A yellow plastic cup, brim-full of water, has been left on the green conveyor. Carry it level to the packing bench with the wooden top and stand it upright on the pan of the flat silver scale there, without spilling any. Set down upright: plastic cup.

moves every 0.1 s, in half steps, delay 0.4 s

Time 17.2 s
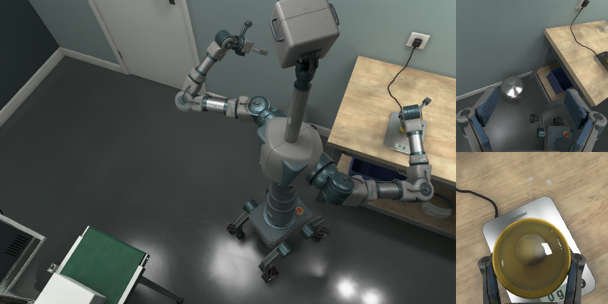C560 R686843479541584536567500425068e656820383 L511784554569562536560479423096e425801496

R497502497
R499502497
R499502497
R499496497
hold
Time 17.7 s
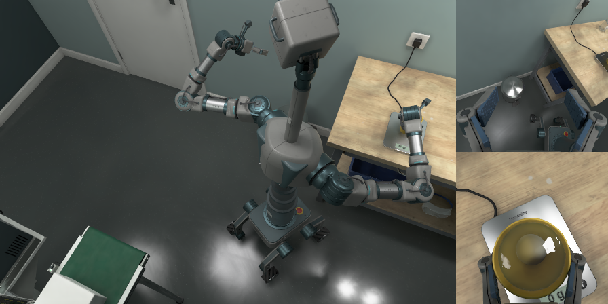C560 R685844479541584536567500425068e656821383 L511784554569562536560479423096e425801496

hold
hold
hold
hold
hold
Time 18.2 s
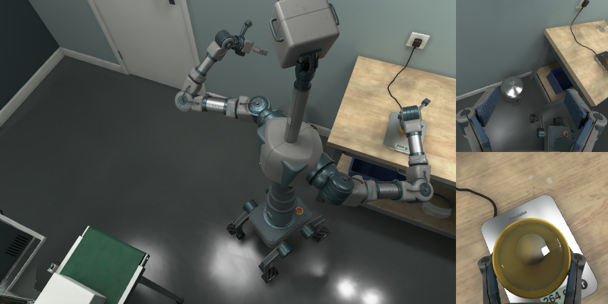C560 R685844479541584536567499425068e656821383 L511784554569562536560479423096e425801496

hold
R501496498500500500510
R501498498500500500506
hold
hold
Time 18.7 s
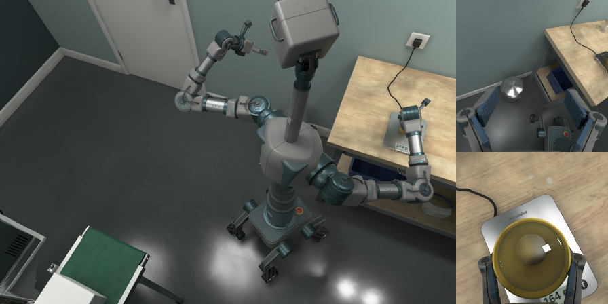C560 R685844479541584536567499425068e656821383 L511784554569562536560479423096e425801496

R499498497502500501521
hold
hold
hold
hold
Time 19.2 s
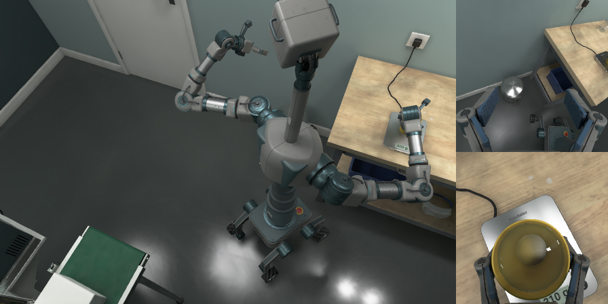C560 R686845479541584536567500425075e656821383 L511784554569562536560479423096e425801496

hold
R498492495
R495486491
R486472486
R478452479
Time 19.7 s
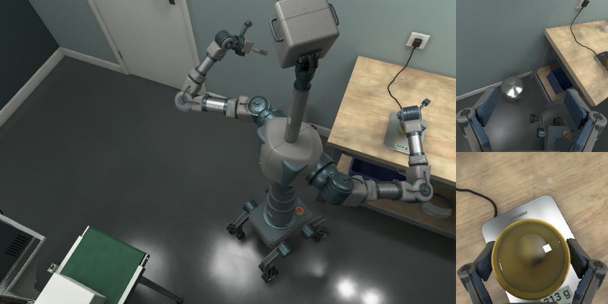C560 R686845479540584536567500425096e656821383 L511784554569562536560479423096e425801496

R471434471
R466422467
R462418466
R464414466498502499500
R471426471
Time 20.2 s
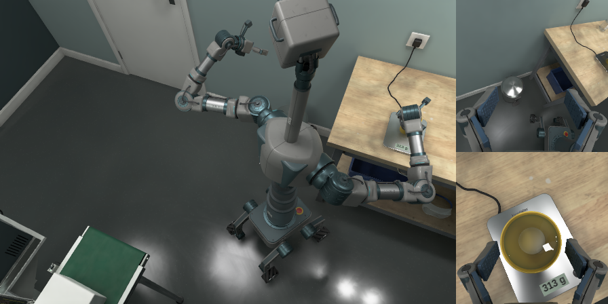C560 R682837476541584536567500425096e657819381 L511784554569562536560479423096e425801496

R480446481
R487468489
R494486493
hold
hold
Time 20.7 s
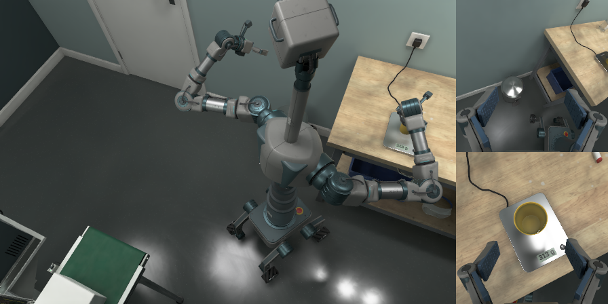C560 R673817468542584536566499425096e659810379 L511784554569562536560479423096e425801496

hold
R499496497
hold
hold
hold
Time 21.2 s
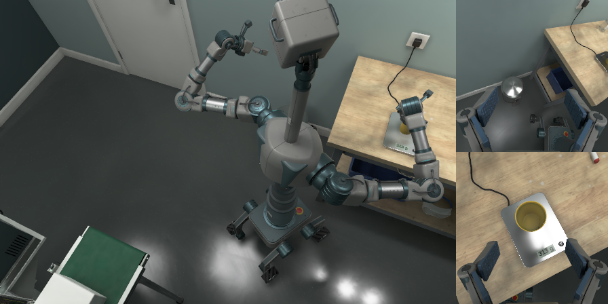C560 R672815467541584535566499425096e659808379 L511784554569562536560479423096e425801497

hold
hold
hold
hold
hold
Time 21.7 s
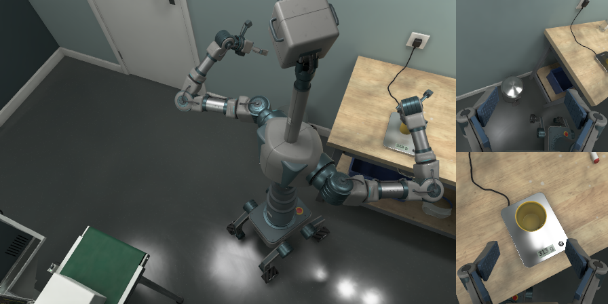C560 R672815467541584535566499425096e659808379 L511784554569562536560479423096e425801496

hold
hold
hold
hold
hold
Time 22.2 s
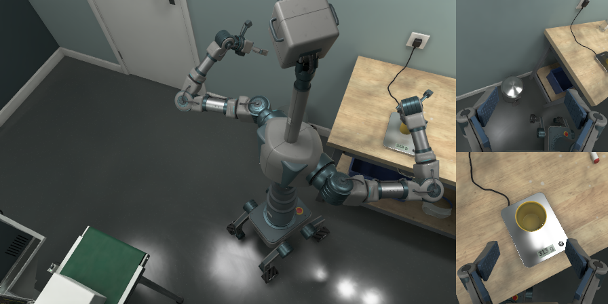C560 R672815467541584535566499425096e659808379 L511784554569562536560479423096e425801496

hold
hold
hold
hold
hold
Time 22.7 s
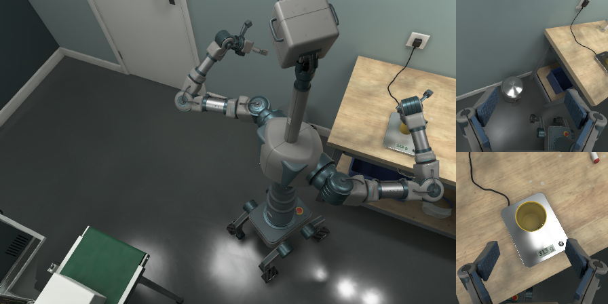C560 R672815467541584535566499425096e659808379 L511784554569562536560479423096e425801496

done
